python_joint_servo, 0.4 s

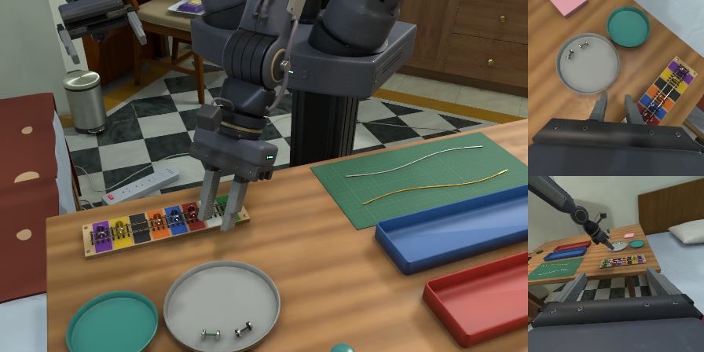R joints 22 32 -6 123 83 60 25, 447 -150 190, 47 83 -28, 84 -52 -13, 110. L joints -16 52 -25 95 -2 9 1, 601 197 65, 45 -1 -89, -2 -100 0, 30. Torso joints 509. Camera 1018 539 523, -68 -43 -59, -54 84 0
right.servo_j([0.377, 0.567, -0.109, 2.141, 1.443, 1.042, 0.442])
right.gripper.move(0.110)
left.servo_j([-0.276, 0.915, -0.430, 1.657, -0.033, 0.149, 0.011])
left.gripper.move(0.030)
torso.move(0.509)

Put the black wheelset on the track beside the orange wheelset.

left.servo_j([-0.406, 1.043, -0.660, 1.530, 0.116, 0.240, 0.275])
